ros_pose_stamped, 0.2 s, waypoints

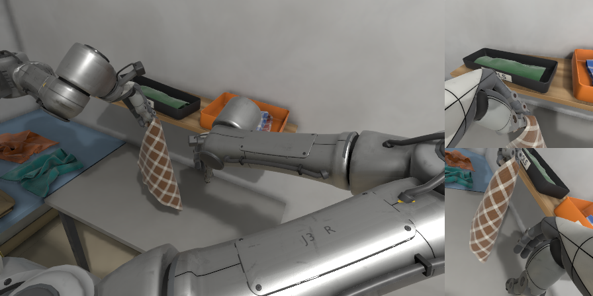R 539 -159 314, -6 0 -100, 75 66 -5, 44, tips 14 20 134, 25 81 135, 7 81 135, -11 81 131. L 562 23 402, 30 -39 -87, -79 -61 0, 0, tips 17 -43 135, 27 -52 135, 7 -53 136, -12 -51 132. Base. Camera 62 -352 752, 78 25 -57, 38 -91 13
right_pose: {position: {x: 0.5389, y: -0.1589, z: 0.3144}, orientation: {x: -0.410, y: -0.912, z: 0.013, w: 0.026}}
right_gripper: {position: 0.0443}
right_thumb: {thumb_x: 0.0136, thumb_y: 0.0203, thumb_z: 0.1341}
right_index: {index_x: 0.0245, index_y: 0.0807, index_z: 0.1349}
right_middle: {middle_x: 0.0065, middle_y: 0.0810, middle_z: 0.1352}
right_ring: {ring_x: -0.0115, ring_y: 0.0813, ring_z: 0.1313}
left_pose: {position: {x: 0.5623, y: 0.0235, z: 0.4019}, orientation: {x: 0.868, y: -0.426, z: 0.230, w: 0.113}}
left_gripper: {position: 0.0000}
left_thumb: {thumb_x: 0.0172, thumb_y: -0.0432, thumb_z: 0.1351}
left_index: {index_x: 0.0273, index_y: -0.0523, index_z: 0.1351}
left_middle: {middle_x: 0.0073, middle_y: -0.0534, middle_z: 0.1364}
left_ring: {ring_x: -0.0115, ring_y: -0.0509, ring_z: 0.1316}
base: {forward: 0.0000, left: 0.0000, turn_left: 0.000}

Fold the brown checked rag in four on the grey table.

right_pose: {position: {x: 0.5432, y: -0.1670, z: 0.3105}, orientation: {x: -0.438, y: -0.899, z: 0.012, w: 0.021}}
right_gripper: {position: 0.0446}
right_thumb: {thumb_x: 0.0138, thumb_y: 0.0203, thumb_z: 0.1341}
right_index: {index_x: 0.0245, index_y: 0.0808, index_z: 0.1348}
right_middle: {middle_x: 0.0066, middle_y: 0.0804, middle_z: 0.1360}
right_ring: {ring_x: -0.0114, ring_y: 0.0813, ring_z: 0.1312}
left_pose: {position: {x: 0.5637, y: 0.0224, z: 0.4037}, orientation: {x: 0.875, y: -0.423, z: 0.211, w: 0.109}}
left_thumb: {thumb_x: 0.0200, thumb_y: -0.0678, thumb_z: 0.1254}
left_index: {index_x: 0.0215, index_y: -0.0399, index_z: 0.1293}
left_middle: {middle_x: 0.0055, middle_y: -0.0439, middle_z: 0.1319}
